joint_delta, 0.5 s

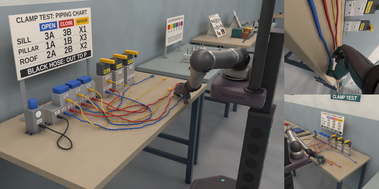R joints -75 82 -45 137 33 -19 14, 366 -72 3, -1 -74 -67, 100 -1 0, 12, tips 17 27 106, 17 66 108, 7 43 74, -9 40 66, -21 39 59. Torso joints 744. Base. Camera -214 1517 671, 45 -82 -37, -87 -49 2

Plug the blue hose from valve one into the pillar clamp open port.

R499507506496506499503494t500504501i501496501m500500500r500500500l500500499 B500500500
